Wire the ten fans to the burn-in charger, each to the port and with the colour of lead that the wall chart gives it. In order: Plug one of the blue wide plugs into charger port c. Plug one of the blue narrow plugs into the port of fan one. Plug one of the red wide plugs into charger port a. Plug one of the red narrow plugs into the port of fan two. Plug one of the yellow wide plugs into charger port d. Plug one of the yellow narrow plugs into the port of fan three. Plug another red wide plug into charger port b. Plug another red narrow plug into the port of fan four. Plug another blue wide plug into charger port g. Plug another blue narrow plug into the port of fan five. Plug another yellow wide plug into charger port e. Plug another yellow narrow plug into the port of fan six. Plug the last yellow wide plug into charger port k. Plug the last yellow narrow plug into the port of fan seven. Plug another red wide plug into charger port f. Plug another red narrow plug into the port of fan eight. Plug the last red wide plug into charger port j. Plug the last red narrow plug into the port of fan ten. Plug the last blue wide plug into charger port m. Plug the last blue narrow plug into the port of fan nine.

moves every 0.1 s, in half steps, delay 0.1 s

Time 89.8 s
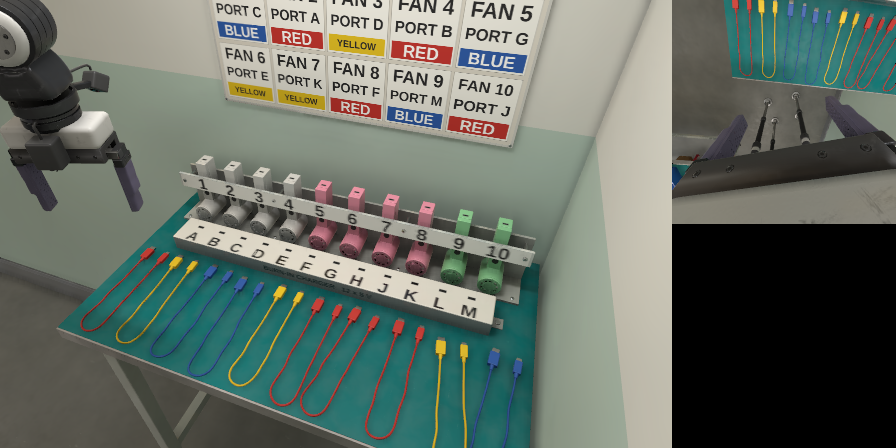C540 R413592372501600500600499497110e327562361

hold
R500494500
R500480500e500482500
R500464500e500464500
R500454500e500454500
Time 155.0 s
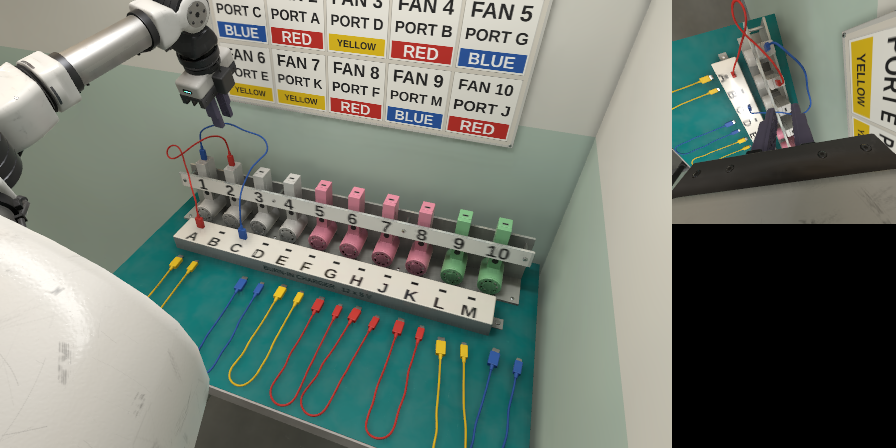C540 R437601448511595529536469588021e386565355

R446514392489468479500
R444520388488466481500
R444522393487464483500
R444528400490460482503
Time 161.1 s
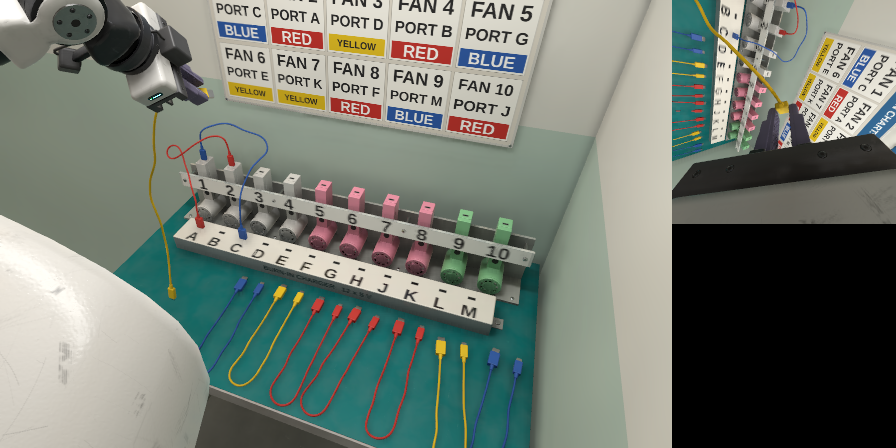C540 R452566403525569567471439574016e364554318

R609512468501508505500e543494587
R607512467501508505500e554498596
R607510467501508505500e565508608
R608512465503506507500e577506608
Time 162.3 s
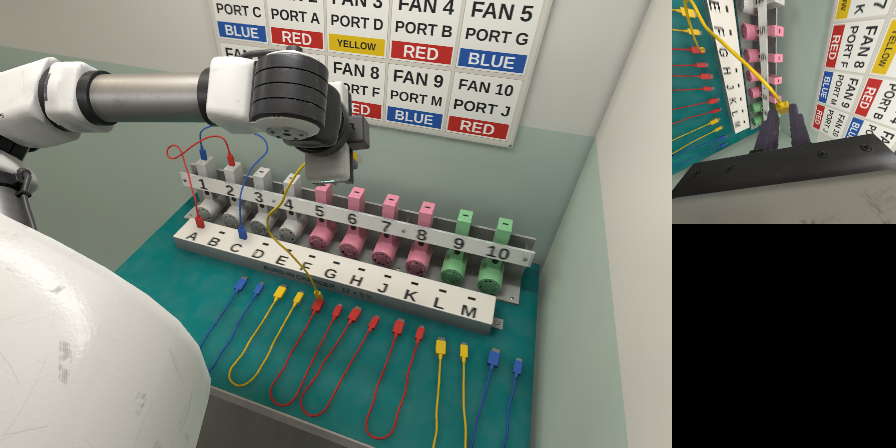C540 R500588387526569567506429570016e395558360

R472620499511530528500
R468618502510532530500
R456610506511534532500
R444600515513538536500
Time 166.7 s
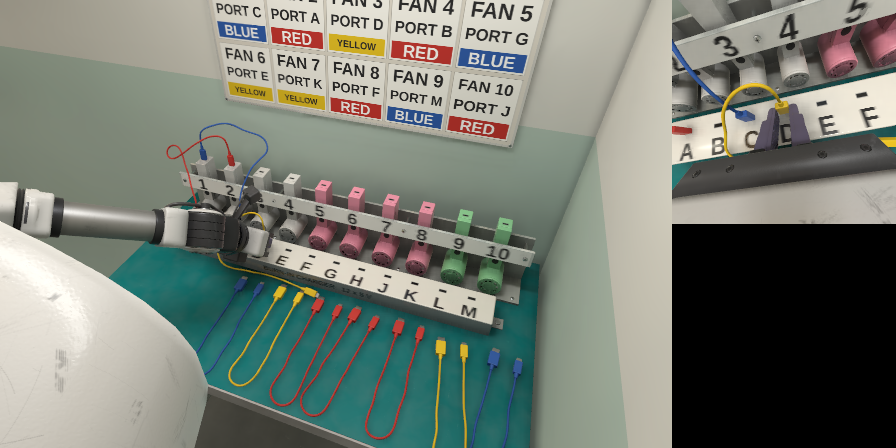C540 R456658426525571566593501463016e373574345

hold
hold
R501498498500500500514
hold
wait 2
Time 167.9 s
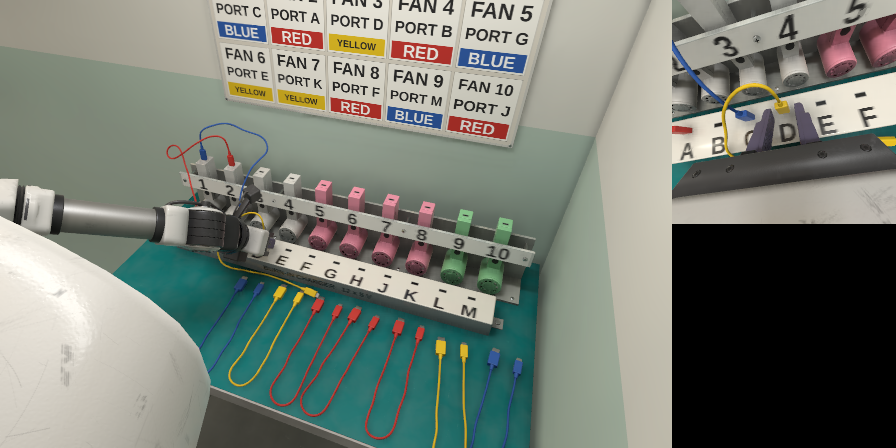C540 R456658426525571565593501463030e374573345

R491478480497498501497
R491462457493490500500
R496454437485476498500
R510458422472450492500e512466500
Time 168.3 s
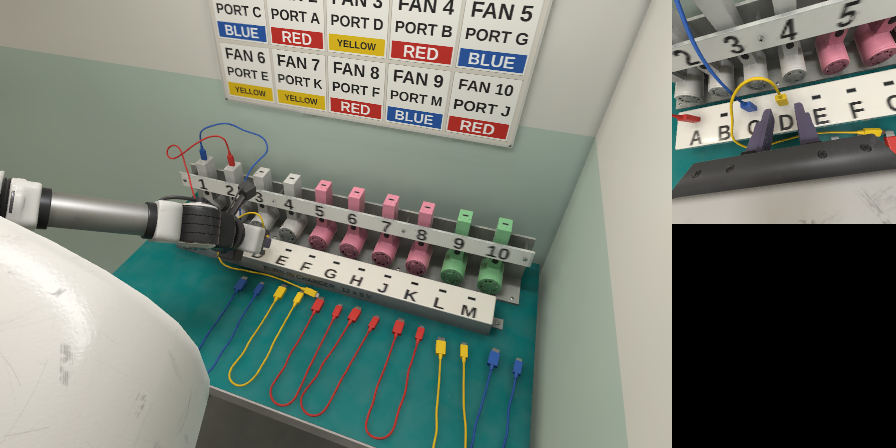C540 R455653420522573564595500468030e373569343

R529470415459428487500e525500532
R552490422453414478491
R568504439452408471500
R584516455454404465500
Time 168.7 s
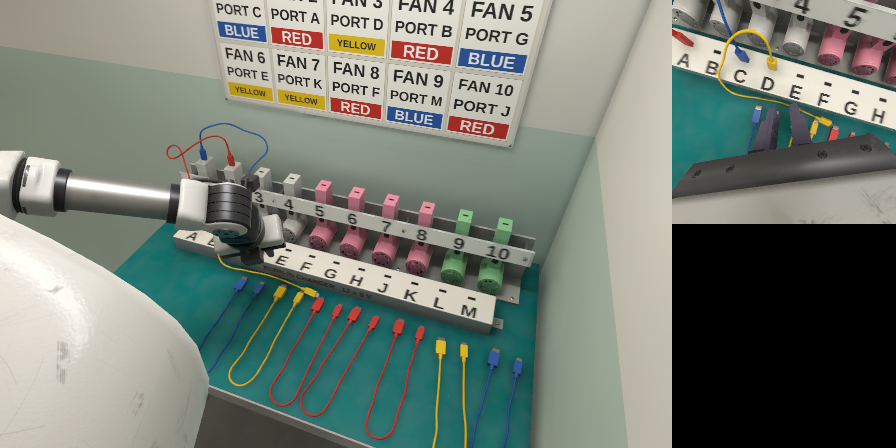C540 R464648403503589545595483528018e380568351

R589524465455404463500
R579534474462412467500
R563540482470424472500
R538540491481448481500
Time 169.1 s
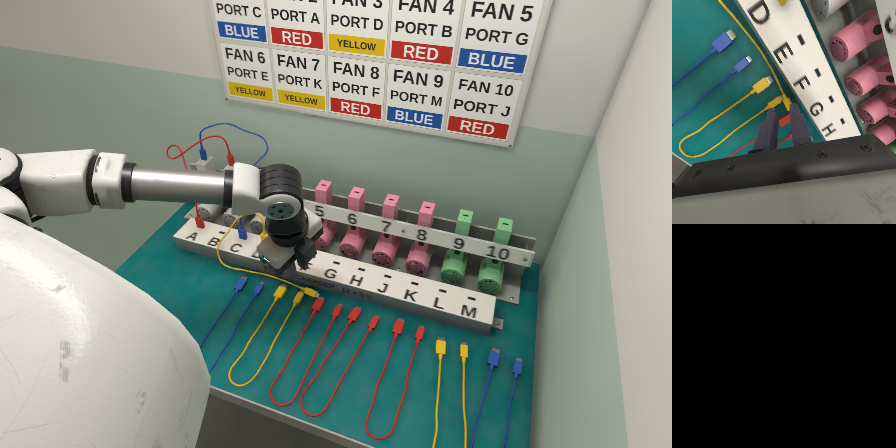C540 R480654397505598521555480581018e391580363

R519532500491470488500
R506518501497488493500
R500506500499496497500
hold
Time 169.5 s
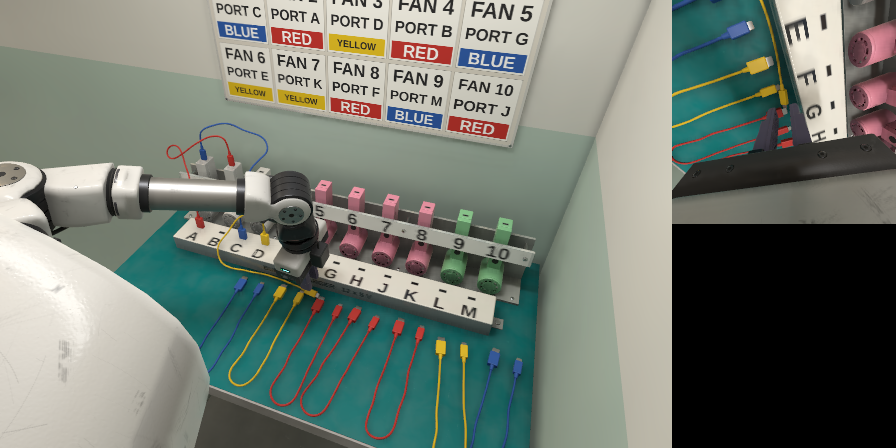C540 R482658397507598517542481589018e392585364

R500500500
hold
R501506503
R501512503
R502524504
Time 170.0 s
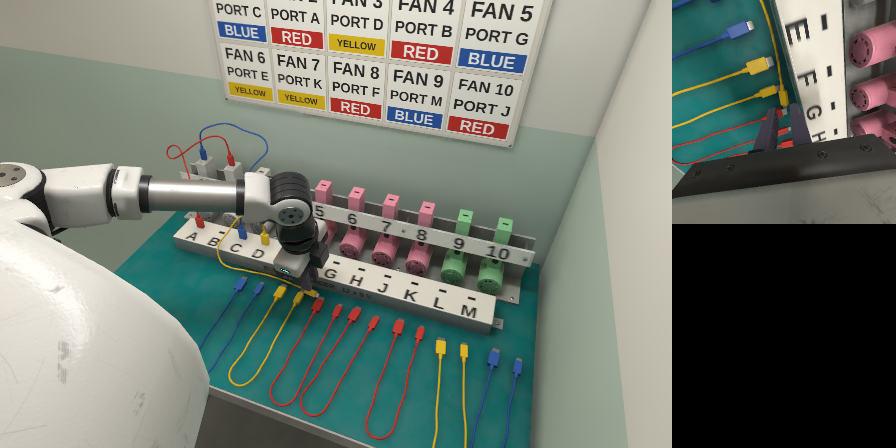C540 R482660397507598517542481589018e392585364

R503536507
R503540507
R501534505
R502524504
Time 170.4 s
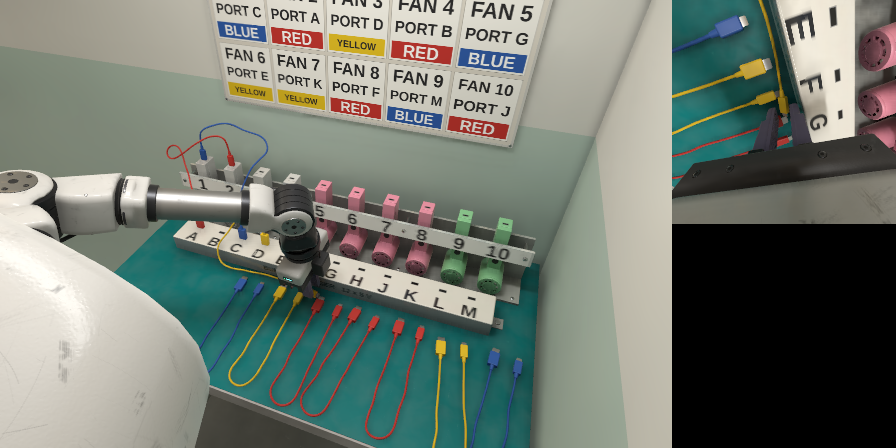C540 R483667398507598517542481589018e393589365

R501516503
R501508503
hold
hold
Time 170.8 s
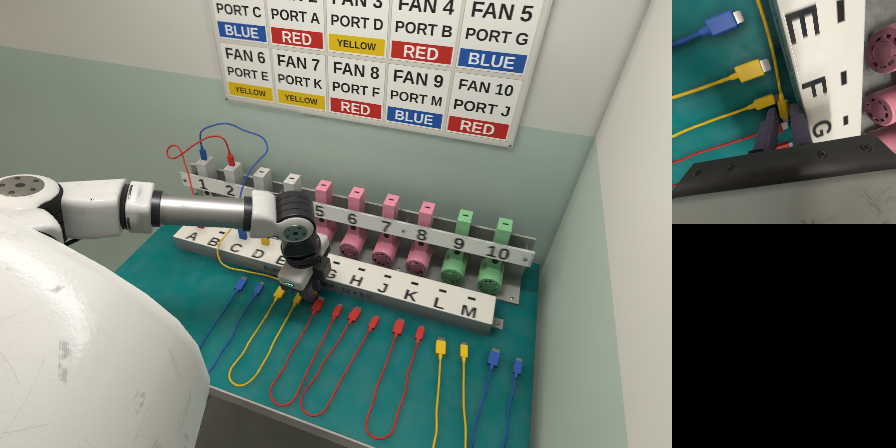C540 R483669399507598517542481589018e393590365

R500500500500500500482
hold
hold
hold
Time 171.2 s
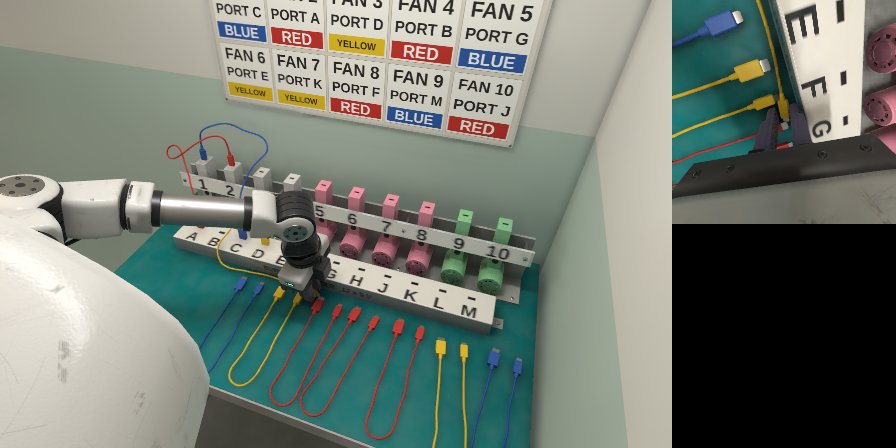C540 R483669399507598517542481589012e393590365

hold
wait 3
R498488496
R491478492
R476470490496500502500
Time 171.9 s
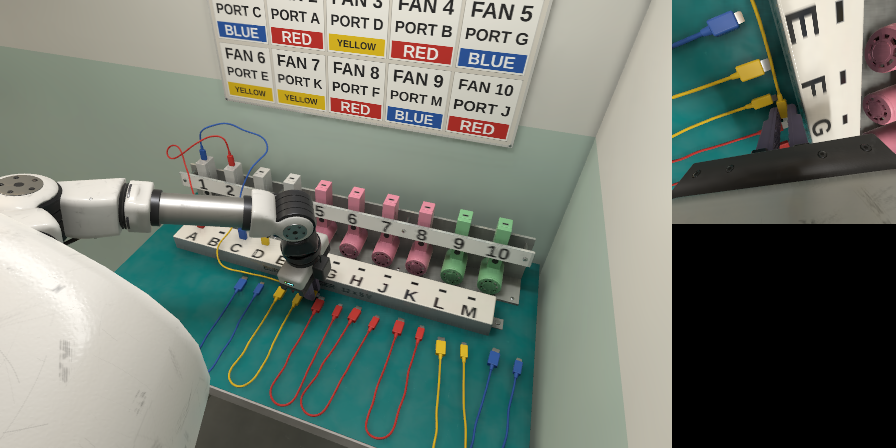C540 R482667398507598517542481589012e393589364

R457470490493502503500
R435480495491502504500
R417492501491500504500e443490456
R408500505491500504500e447498453
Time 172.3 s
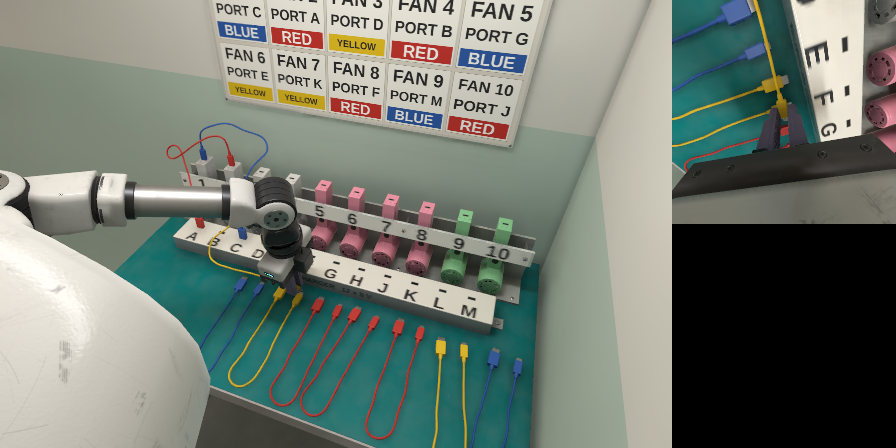C540 R470663397505599512543487589012e384585358

R407502506491502504500
R407502506491502504500
R407502506492500505500
R408508505492500505500
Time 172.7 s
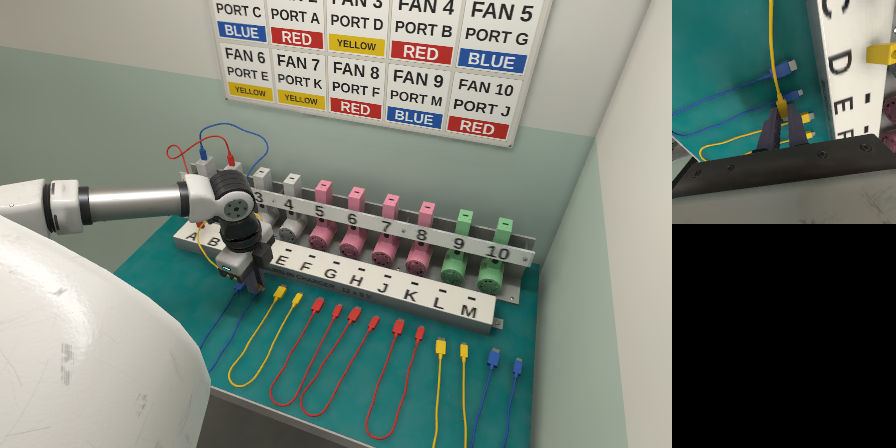C540 R451663398503600506544493590012e374584348

R414514503492502505500
R428524503493502503500
R448530501496500502500
R471526501
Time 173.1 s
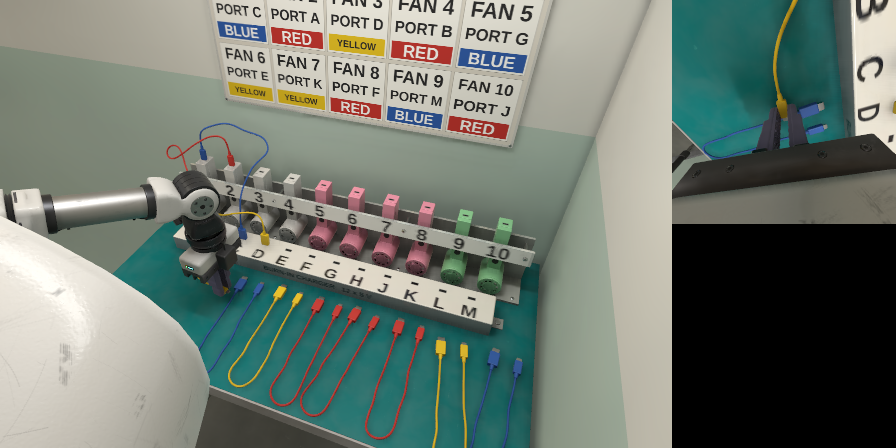C540 R436667399501600502545498589012e369585341

R487516502
hold
R500502500500500500510
R500502500500500500508
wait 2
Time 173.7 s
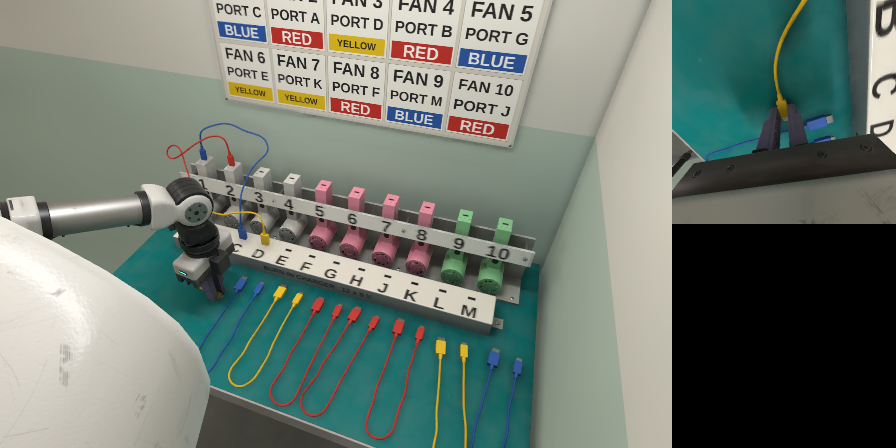C540 R434669399501600502545498589012e368586341

hold
hold
R500500500498500499500
R500498500495500490500
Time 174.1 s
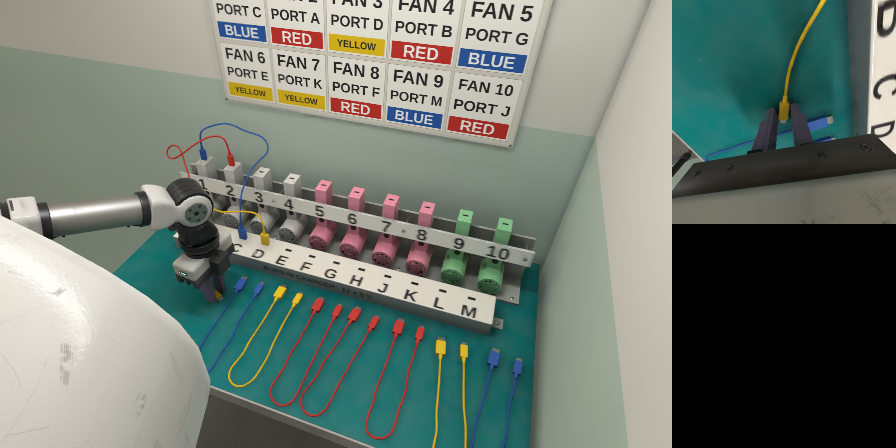C540 R434670399501600502545498589020e368586341

R500498500489500477500
R497498501477500453500e476562462
R496498502468500434500
R493494503464500421500
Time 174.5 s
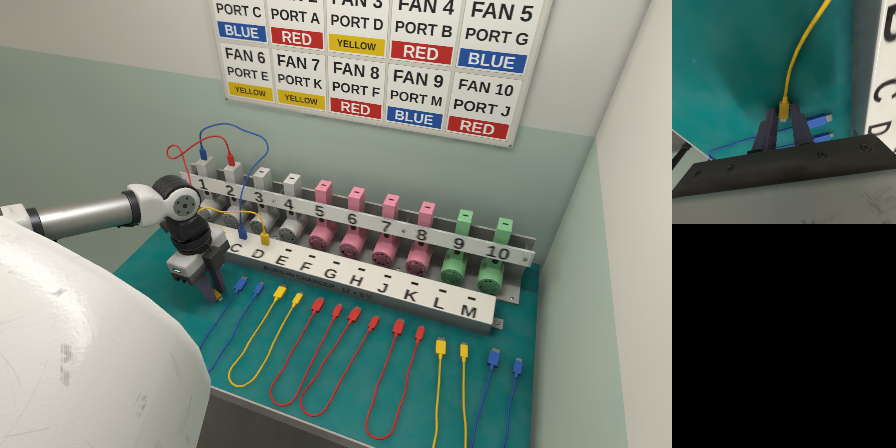C540 R434669399523597490544499590020e365597335

R493490503464500421500
R495490504471500440500
R496494502482500461500
R500496500491502480500
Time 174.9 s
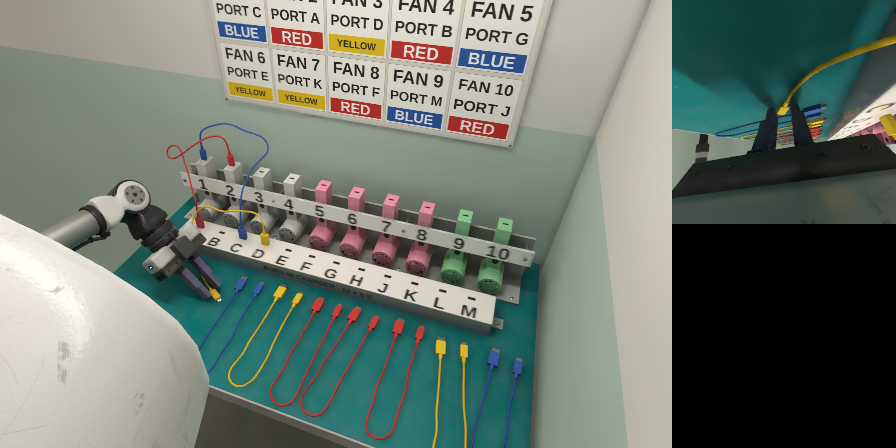C540 R433668400564572471543498590020e366612332

hold
hold
hold
R499496502503510502500
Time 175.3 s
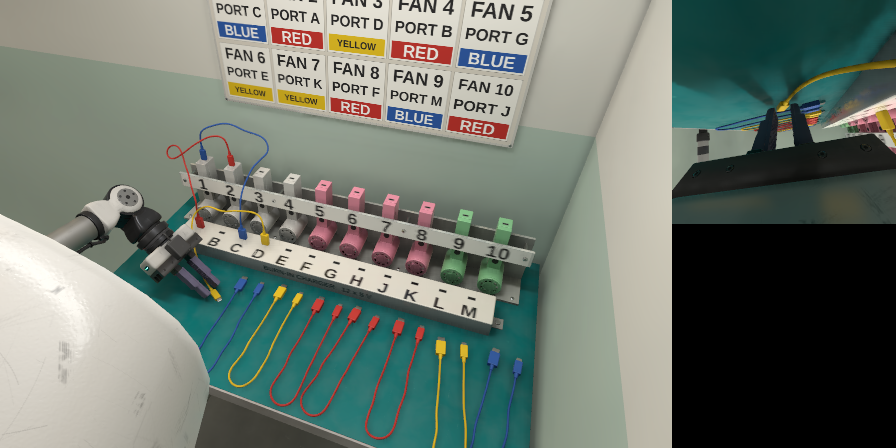C540 R433667400567567469544498590020e367614332

R498490503506524501505
R498482503511546502500
R496482502512558500506
R500490500510554499500
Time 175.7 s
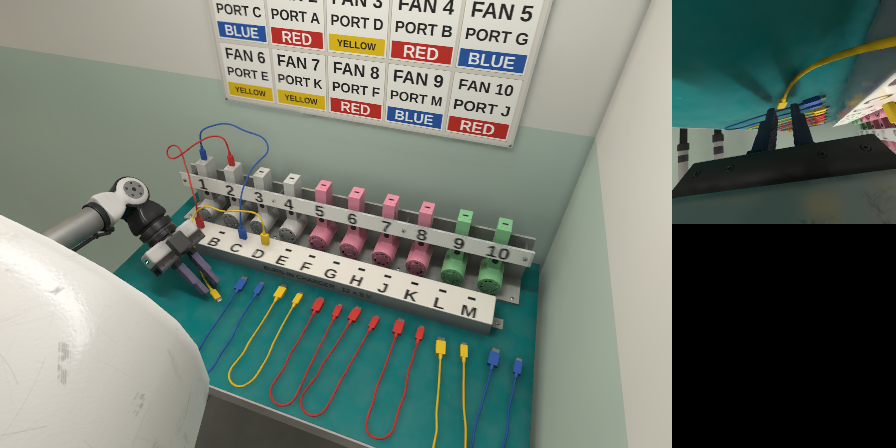C540 R432665400559570459563494578020e371610341

R501502498507536497500
R506514494504518498500
R507520493
R508518495
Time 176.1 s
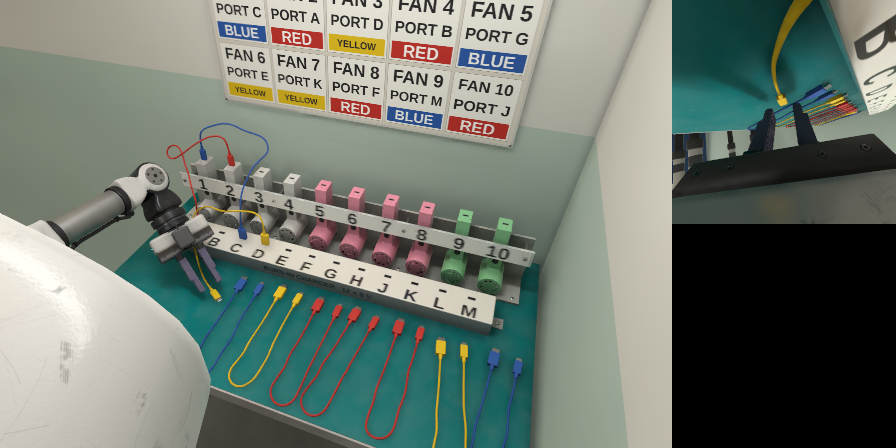C540 R433666399549571449578490562026e374611345

R504512498499500502500
R501506498
R501502498500500500474
R500500500
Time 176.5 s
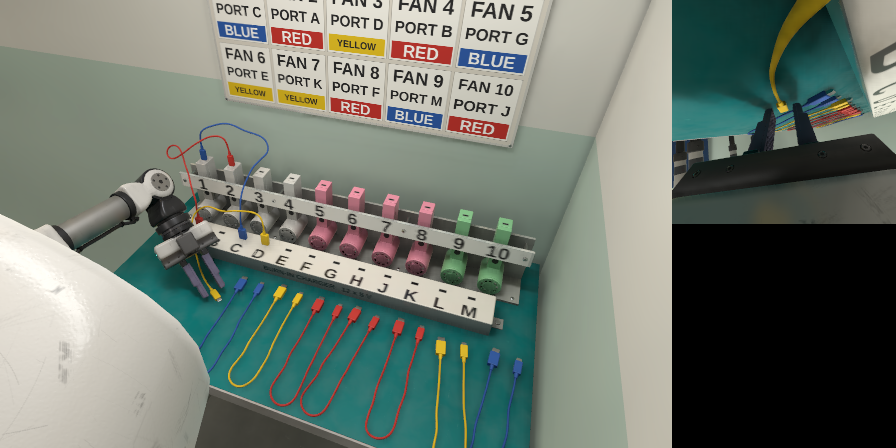C540 R434668399549571449578490561026e375611345

hold
hold
hold
hold
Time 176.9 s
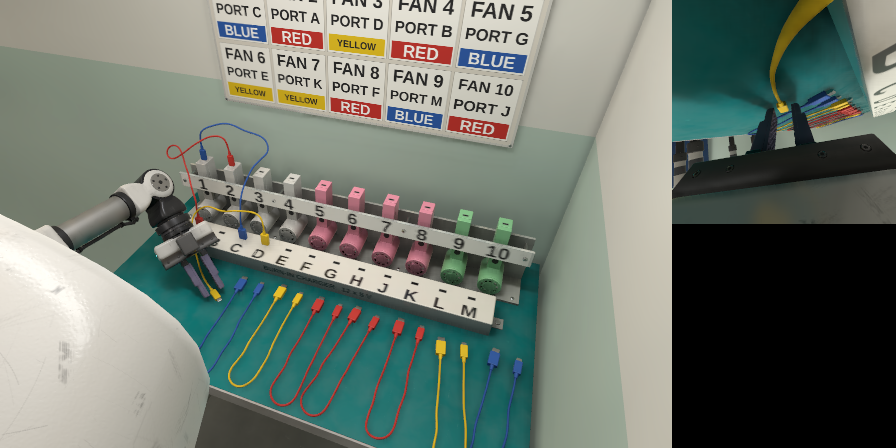C540 R434668399549571449578490561012e375611345

hold
hold
R500484500502502501500
R497462501507504504500
R496428502523510509500
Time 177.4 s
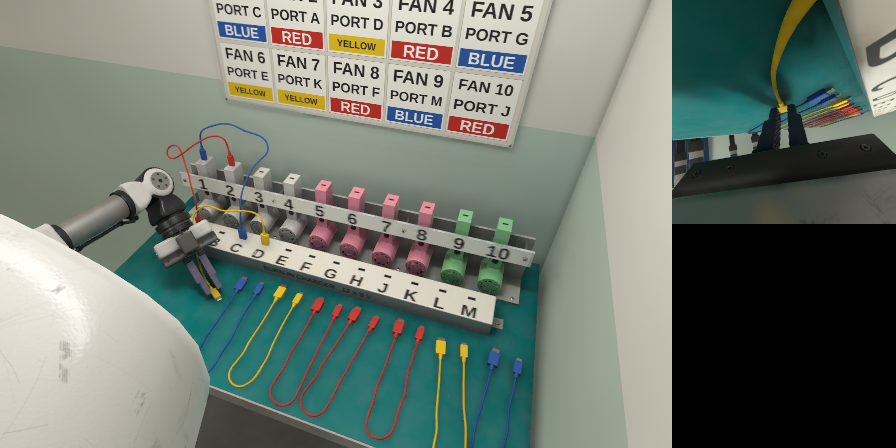C540 R434665399548572450579490560012e374609344

R498402503541518513500
R498386508564532523500
R498382511580542530500
R500384519584548535500
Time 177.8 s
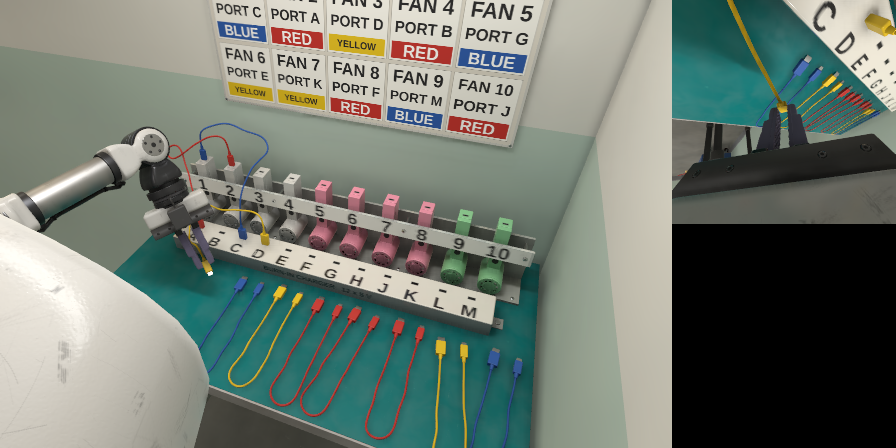C540 R433643401527593477591482537012e367592339

R506390532580548535500
R521408562573544526500
R535428592568540511500
R546442613564538502500
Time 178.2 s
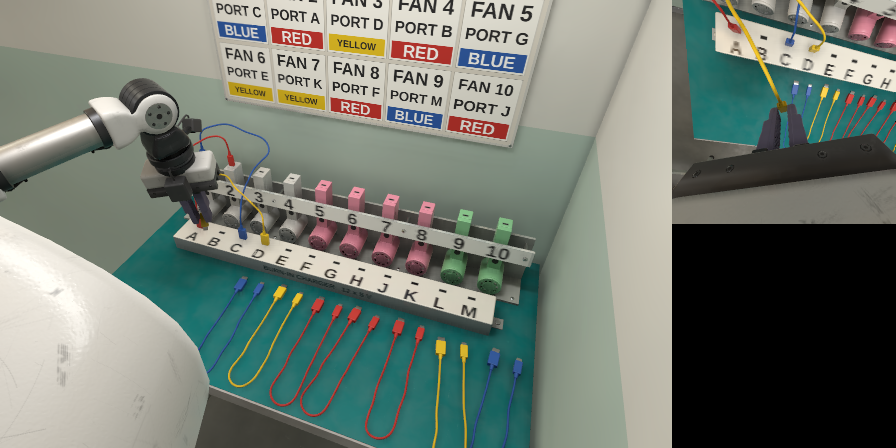C540 R437624412509597523600491499012e366578337

R551448623562536498500
R554458627560534497500
R555470625556530497500
R548496609545522495500
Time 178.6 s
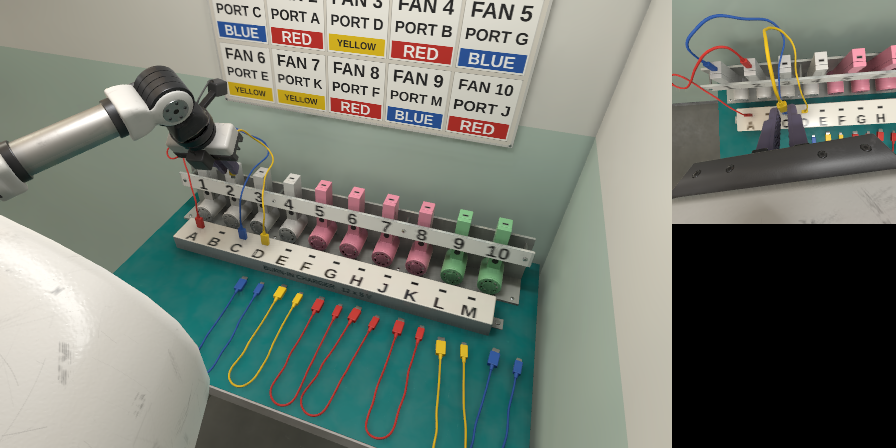C540 R447614437520580557596496472012e370582343

R540520588532516494500
R526542558519510495500
R514552534
R503548518
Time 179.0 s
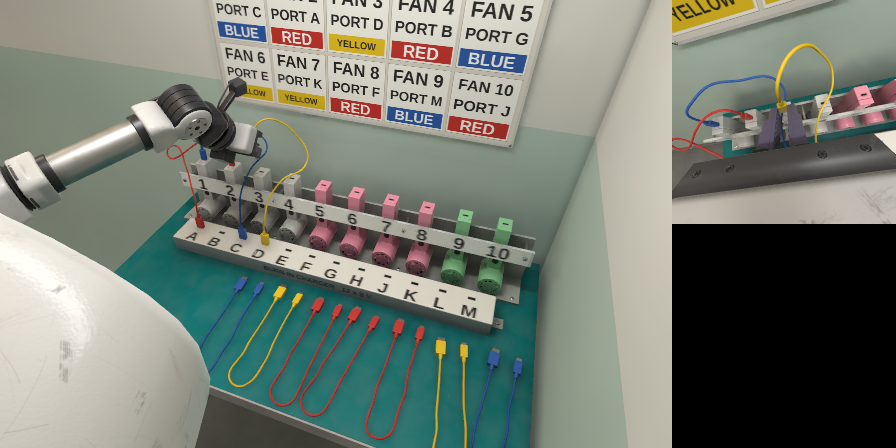C540 R454620450527570567593499463012e373590348

R503532511
R502516504
hold
hold
